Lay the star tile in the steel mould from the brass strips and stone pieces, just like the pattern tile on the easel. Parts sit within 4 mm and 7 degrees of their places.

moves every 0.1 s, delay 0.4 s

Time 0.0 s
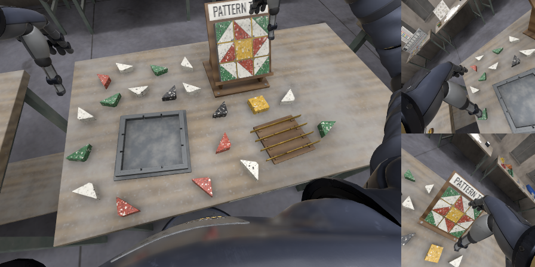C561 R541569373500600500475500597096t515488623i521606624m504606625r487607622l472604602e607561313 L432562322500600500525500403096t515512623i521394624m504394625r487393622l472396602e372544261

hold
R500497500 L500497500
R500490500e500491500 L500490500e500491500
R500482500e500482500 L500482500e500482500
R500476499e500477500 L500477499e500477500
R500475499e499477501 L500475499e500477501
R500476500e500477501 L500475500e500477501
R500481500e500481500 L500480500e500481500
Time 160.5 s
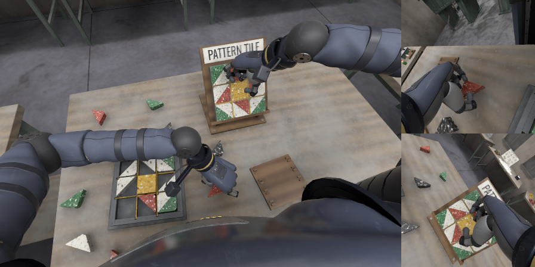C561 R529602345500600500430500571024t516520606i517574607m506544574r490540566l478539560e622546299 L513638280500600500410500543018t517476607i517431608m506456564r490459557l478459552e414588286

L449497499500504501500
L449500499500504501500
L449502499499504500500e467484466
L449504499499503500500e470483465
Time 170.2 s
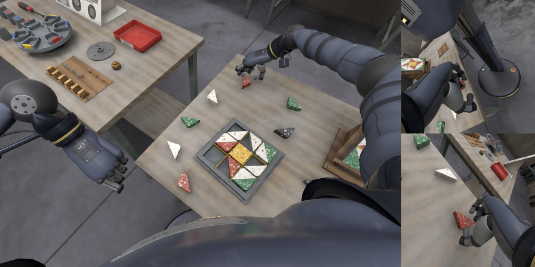C561 R551642394499600500403499524024t516520606i517574607m506544574r490540566l478539560e594568320 L447608279500600500421500561022t516479606i517427607m506456574r490460566l479461559e369557249

R499509500500502500500t500501500
R499511500t500503500i500497500m500500499r500500499
R499510500t500502500i500498500m500499500r500500499
Rt500504499i500497499m500500499l501500499
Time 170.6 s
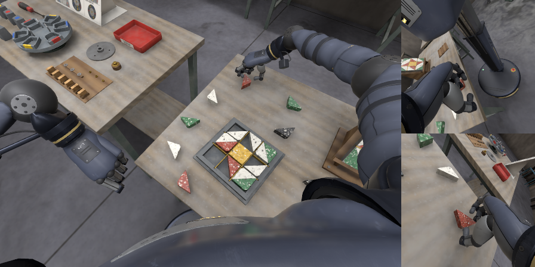C561 R551642394500600500403500523024t516520606i517574607m506544574r490540566l478539560e594568320 L447608279500600500421500561022t516479606i517427607m506456574r490460566l479461559e368558249

Rt501500500i500500501m500500501r500500501l501500500
Ri500501501r500500501
Rt501503501i501496501
Rt500504500
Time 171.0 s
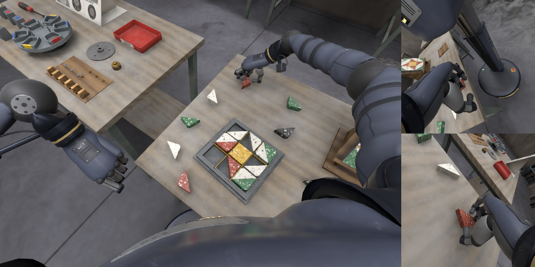C561 R550646394500600500403500525020t516522606i517572607m506544574r490540566l478539560e592570320 L447608279500600500421500561022t516479606i517427607m506456574r490460566l479461559e368558249

Rt500504500i500495500
Rt500501499i500498499m500500499
R501501500t500506498i501494497m500500497r500500498l500500498
Rt501510496i502490495r500500497
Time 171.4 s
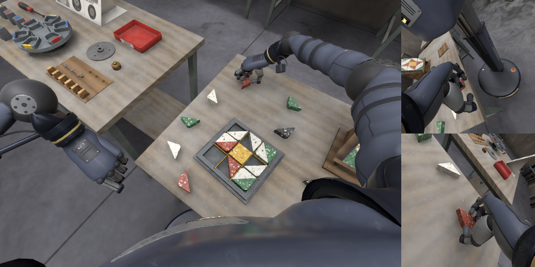C561 R550646395500600500403500525017t517524607i517569608m506544575r490540566l479539560e592570320 L447608279500600500421500561022t516479606i517427607m506456574r490460566l479461559e368558249

Rt501511496i502489495m500500497r500500497l500500497
Rt501512496i502488495m500500497r500500497
Rm500500497r500500497l501500498
Rm500500497r500500497l501501498
Rm500500497r500500497l501501498
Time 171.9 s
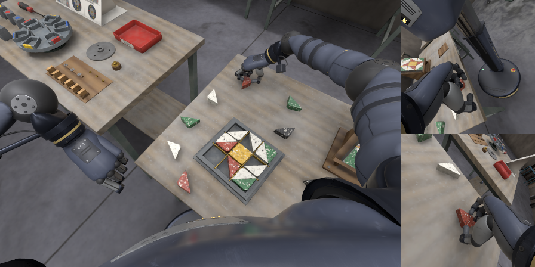C561 R550646395500600500403500525017t517524607i517569608m506544572r490540564l479539558e592570320 L448608279500600500421500561022t516479606i517427607m506456574r490460566l479461559e369558249

R500499499500499500500m500500497l500500498
R500495499500497500500m500500497r500501497l500500498
R500490498500493500500
R499484496500488500500m500501497l500501498
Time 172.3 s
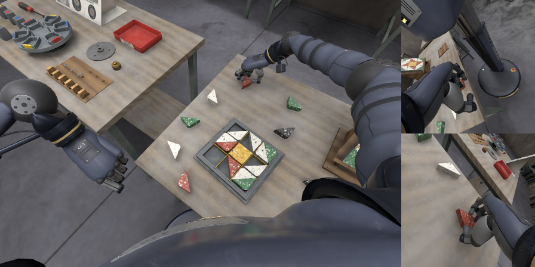C561 R550646395500600500403500525017t518524607i518569608m506544568r490540561l479540555e592570320 L448608279500600500421500561022t516479606i517427607m506456574r490460566l479461559e369558249

R498481489500484500500
R498479480500482500500r499501499
R499479472500481500500
R499481466499481500500e520488491
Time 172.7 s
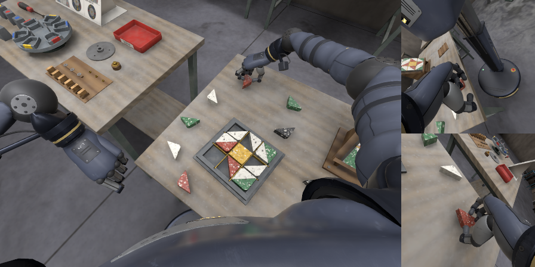C561 R550642393500600500401500515017t518524607i518569608m506544564r491541557l479540552e592569321 L447608279500600500421500561022t516479606i517427607m506456574r490460566l479461559e368557249

R499484463499481500500r500501499l500501499e520487490
R498487461499481500500e519490489
R497491459499481500500e518494488
R497494459499481501500e516495488
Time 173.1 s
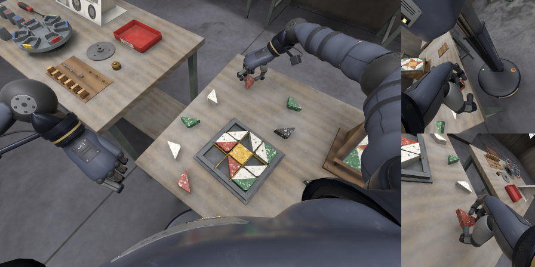C561 R550634384500600501401500490017t518524607i518569608m506545563r490542557l479541551e597565319 L447608279500600500421500561022t516479606i517427607m506456574r490460566l479461559e368558249

R497496459499481501500
R498498459499481500500
R498499458499481500500
R497500458499481500500
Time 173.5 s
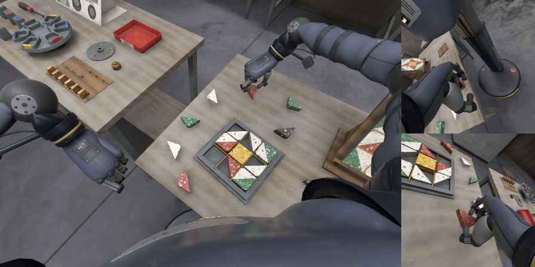C561 R549629367500600501408501462017t518524607i518569608m506545563r490542556l478542551e606561314 L448608279500600500421500561022t516479606i517427607m506456574r490460566l479461559e369557249

R497501459499481500500
R497501459499481500500e507495494
R498502459500481500500
R498502459500481500500
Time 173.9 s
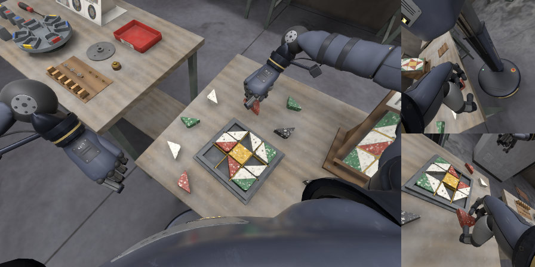C561 R548629349500600500422500437017t518524607i518569608m506545563r490542556l478542551e611560309 L447608279500600500421500561022t516479606i517427607m506456574r490460566l479461559e368558249

R498504459499481500500
R497504459499481500500
R497506461499482500500
R498507464499482500500
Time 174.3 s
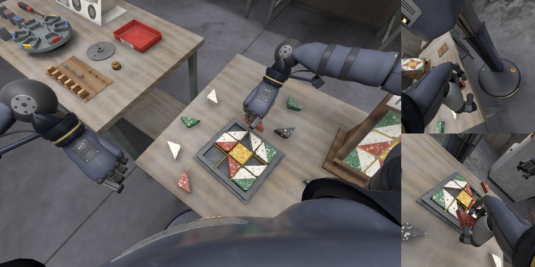C561 R547630328500600501447501415017t518524607i518569608m506545563r490542556l478542551e616558305 L448608279500600500421500561022t516479606i517427607m506456574r490460566l479461559e368558249

R498508470500481500500
R498510477500481500500
R499509484499482500500
R500507492499485500500e490504509
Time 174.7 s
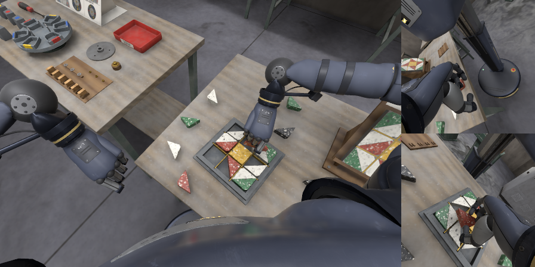C561 R546632313500600500470500405017t518524607i518569608m506545563r490542556l478542551e616560304 L447608279500600500421500561022t516479606i517427607m506456574r490460566l479461559e368557249

R500505497500489500500e492501508
hold
hold
hold
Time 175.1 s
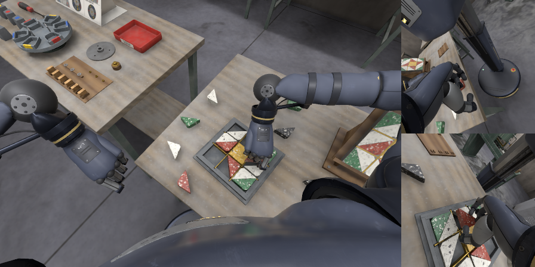C561 R546636304500600500497500400017t518524607i518569608m506545563r490542556l478542551e613563307 L447608279500600500421500561022t516479606i517427607m506456574r490460566l479461559e368557249

R500502500500501497500
R499504499500501495500
R499506499500501496500
R499506500
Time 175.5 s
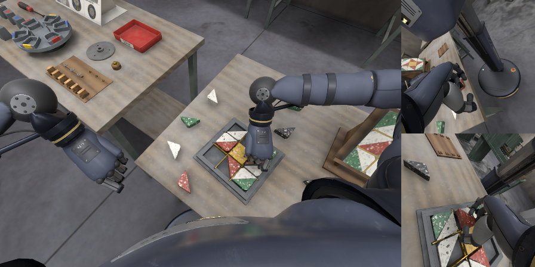C561 R546636304500600500504500400017t518524607i518569608m506545563r490542556l478542551e611563309 L447607279500600500421500561022t516479606i517427607m506456574r490460566l479461559e368557249

R500505499
R501503498
R500504498
R500505499t500509496i501492497
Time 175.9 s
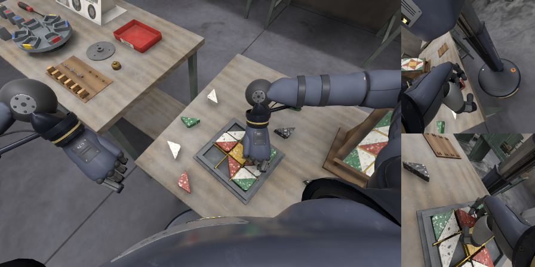C561 R546639304505600500503500400017t518524607i518569608m506545563r490542556l478542551e609564310 L448607279500600500421500561022t516479606i517427607m506456574r490460566l479461559e369557249

R500505500t500503499i500497499
R500505500t500499500i500501500
R500503500t500497500i500502500
Rt500496501i500504500
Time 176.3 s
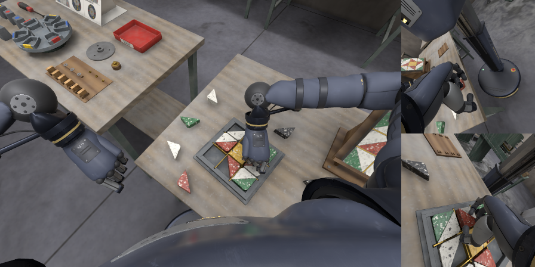C561 R546641303505600500503500400017t518524607i518569608m506545563r490542556l478542551e609565310 L447607279500600500421500561022t516479606i517427607m506456574r490460566l479461559e368557249

Rt499497500m500499504r500498502l500499501
Ri499502500m500499506r500498506l501498505
R499498500t499500499m500500506r500499506l500498504
R499492501m500500506r500500504l501498504
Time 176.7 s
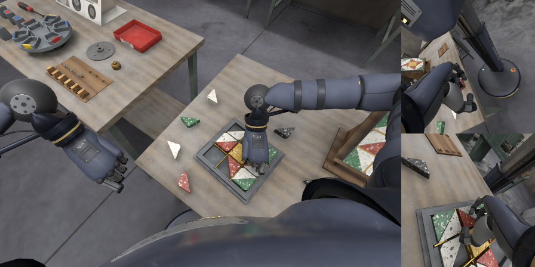C561 R546642303505600500503500400021t517521607i517571608m506545563r490542556l478542551e609566310 L447607279500600500421500561022t516479606i517427607m506456574r490460566l479461559e368557249

R496485503500501500500i500501500m500500505r500500502l501498503
R486479510500503500500t500499500m500500504r500500502l501499503
R475477518500503501500m500500502r500500502
R465481525500503501500r500500502
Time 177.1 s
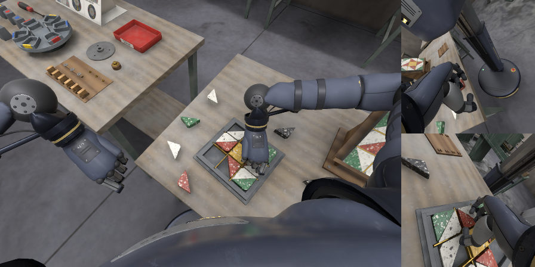C561 R546641303505600500503500400023t516520607i517573608m506544570r490540562l478540555e609565310 L447607279500600500421500561022t516479606i517427607m506456574r490460566l479461559e368557249

R458487530500504501500r500500502l500500501e465500525
R455493532500504501500e460501525
R455496533500504501500l500501501e459503522
R455499532501504501500e457505519
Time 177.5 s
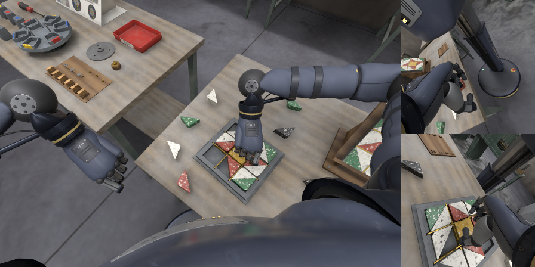C561 R538633309504600500499500400024t516520607i517574608m506544574r490540564l479538558e606564313 L447607279500600500421500561022t516479606i517427607m506456574r490460566l479461559e368557250

R455502532501504501500e456505516
R455506532501503501500e453506513
R456511531501503502500e452507510
R462517527501504502500
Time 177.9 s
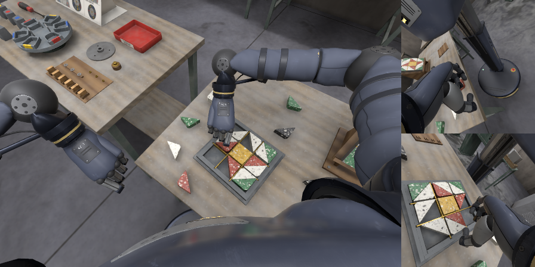C561 R518630323503600499493499400024t516519607i517574608m506544574r490540566l479539559e589565324 L448608279500600500421500561022t516479606i517427607m506456574r490460566l479461559e369558249

R470520523501504501500
R481520515501504501500
R490518507501503501500
R497511503501502501500
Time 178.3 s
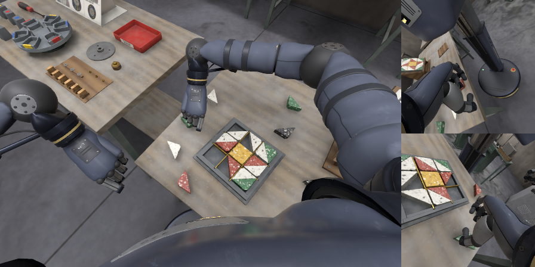C561 R498633336501600499487499401024t516519607i517574608m506544574r490540566l479539559e568568329 L448607279500600500421500561022t516479606i517427607m506456574r490460566l479461559e369557249

hold
hold
hold
R500505500500499500500
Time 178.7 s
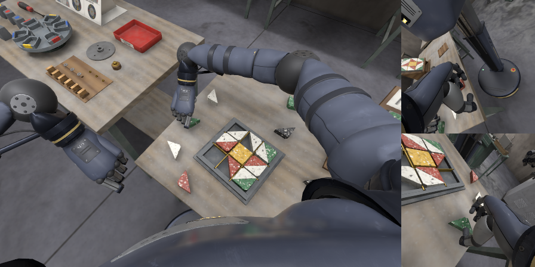C561 R490641342501600499482499402024t516519607i517574608m506544574r490540566l479539559e555572329 L448607279500600500421500561022t516479606i517427607m506456574r490460566l479461559e369557249

R499510499t500502500i500498500
R499512499500499500500t500502499i500497499
R500510500t500502500i500499500
R500506500
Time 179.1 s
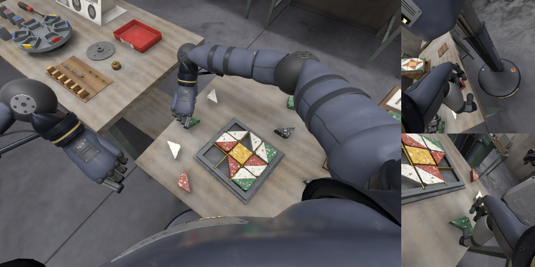C561 R490642342500600500482500402024t516519607i517574608m506544574r490540566l479539559e555573329 L447607279500600500421500561022t516479606i517427607m506456574r490460566l479461559e368557249

hold
hold
Rt501503500i501495500
Rt501504500
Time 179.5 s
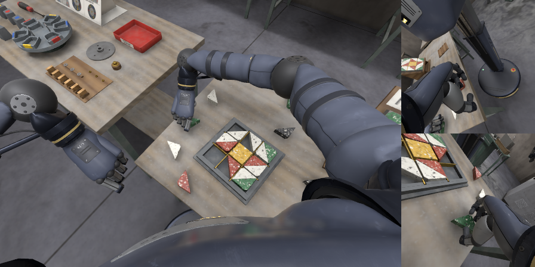C561 R490646342500600500483500401021t516521606i517572608m506544574r490540566l479539559e553575328 L448607279500600500421500561022t516479606i517427607m506456574r490460566l479461559e369557249

Ri500495500
Rt500501499i500498499
Rt500505498i501494497m500500498r500500498l500500498
Rt500509496i502490495m500500497r500500497
Rt501510496i502490495m500500497r500500497l501500497
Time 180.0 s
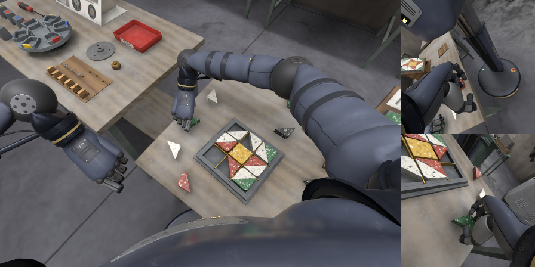C561 R490646342500600500483500401018t517523607i517569608m506544574r490540566l479539559e553575328 L448607279500600500421500561022t516479606i517427607m506456574r490460566l479461559e368557249

Rt501512496i502488495m500500497r500500497
Rm500500497r500500497l501501498
Rm500500497r500500497l500500498
Rm500500497r500500497l500500498
hold
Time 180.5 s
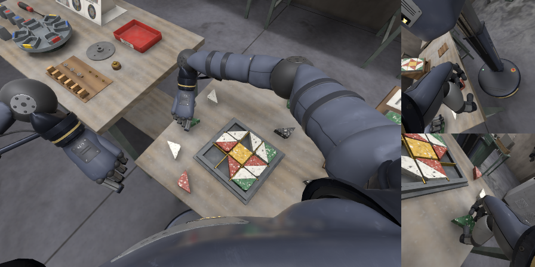C561 R490646342500600500483500401017t517524606i517569608m506544571r490540563l479539557e553575328 L448607279500600500421500561022t516479606i517427607m506456574r490460566l479461559e369557249

R500497499500502500500m500500497r500501497l500501498
R500493499500504500500
R501490499500509500500
R502488498500514500500m500501498r499501499l500501499e520493501
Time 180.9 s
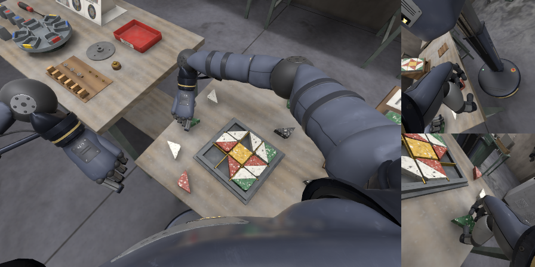C561 R490646342500600500483500401017t517524607i517568608m506544567r490540560l479540554e553575328 L448607279500600500421500561022t516479606i517427607m506456574r490460566l479461559e368557249

R503486495500517500500
R505483492500518500500
R507483487500518501500r500502499l500501499
R509483483500518501500
